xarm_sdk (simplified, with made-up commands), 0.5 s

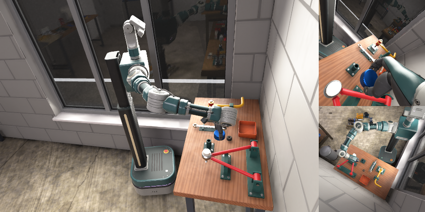R 483 -476 176, -1 0 -100, 4 100 0, 51, tips 15 12 125, 24 78 126, 6 78 125, -10 43 56, -22 42 51. Base. Camera 287 -1335 1010, -8 81 -58, 99 0 -14
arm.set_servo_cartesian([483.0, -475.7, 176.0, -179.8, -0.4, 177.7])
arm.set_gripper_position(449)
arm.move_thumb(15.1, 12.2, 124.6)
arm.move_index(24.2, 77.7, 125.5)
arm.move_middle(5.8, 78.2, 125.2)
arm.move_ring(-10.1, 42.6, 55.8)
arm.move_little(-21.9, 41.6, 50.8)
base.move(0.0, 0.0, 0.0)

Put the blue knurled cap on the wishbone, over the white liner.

arm.set_servo_cartesian([461.9, -488.2, 174.9, -180.0, -0.8, 199.7])
arm.set_gripper_position(313)
arm.move_thumb(16.1, 28.7, 122.8)
arm.move_index(23.1, 69.5, 124.5)
arm.move_middle(5.9, 71.4, 123.5)
arm.move_ring(-10.2, 42.6, 55.8)
arm.move_little(-21.4, 41.3, 51.0)
base.move(-0.1, 0.0, 0.0)
